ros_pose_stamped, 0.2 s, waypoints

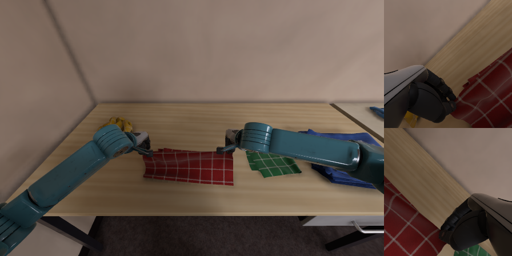R 549 -145 904, 9 0 -100, 100 0 9, 0, tips 15 43 122, 18 56 125, 4 56 124. L 548 184 892, 9 0 -100, -100 0 -9, 0, tips 15 -45 121, 22 -57 125, 4 -55 123. Base. Head 0 40. Camera 165 0 1341, 77 0 -64, 0 -100 0
right_pose: {position: {x: 0.5488, y: -0.1452, z: 0.9036}, orientation: {x: 0.706, y: 0.706, z: 0.033, w: 0.031}}
right_gripper: {position: 0.0000}
right_thumb: {thumb_x: 0.0155, thumb_y: 0.0426, thumb_z: 0.1222}
right_index: {index_x: 0.0178, index_y: 0.0563, index_z: 0.1250}
right_middle: {middle_x: 0.0039, middle_y: 0.0556, middle_z: 0.1245}
left_pose: {position: {x: 0.5481, y: 0.1845, z: 0.8918}, orientation: {x: -0.706, y: 0.707, z: -0.032, w: 0.030}}
left_gripper: {position: 0.0000}
left_thumb: {thumb_x: 0.0152, thumb_y: -0.0451, thumb_z: 0.1210}
left_index: {index_x: 0.0216, index_y: -0.0572, index_z: 0.1246}
left_middle: {middle_x: 0.0040, middle_y: -0.0549, middle_z: 0.1233}
base: {forward: 0.0000, left: 0.0000, turn_left: 0.000}
head: {pan: -0.001, tilt: 0.698}

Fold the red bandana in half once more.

right_pose: {position: {x: 0.5258, y: -0.1461, z: 0.9134}, orientation: {x: 0.706, y: 0.706, z: 0.038, w: 0.036}}
right_thumb: {thumb_x: 0.0184, thumb_y: 0.0618, thumb_z: 0.1137}
right_index: {index_x: 0.0194, index_y: 0.0392, index_z: 0.1178}
right_middle: {middle_x: 0.0042, middle_y: 0.0483, middle_z: 0.1213}
left_pose: {position: {x: 0.5310, y: 0.1842, z: 0.8996}, orientation: {x: -0.706, y: 0.706, z: -0.039, w: 0.036}}
left_thumb: {thumb_x: 0.0177, thumb_y: -0.0615, thumb_z: 0.1132}
left_index: {index_x: 0.0201, index_y: -0.0413, index_z: 0.1176}
left_middle: {middle_x: 0.0047, middle_y: -0.0503, middle_z: 0.1212}
base: {forward: 0.0002, left: 0.0002, turn_left: 0.000}
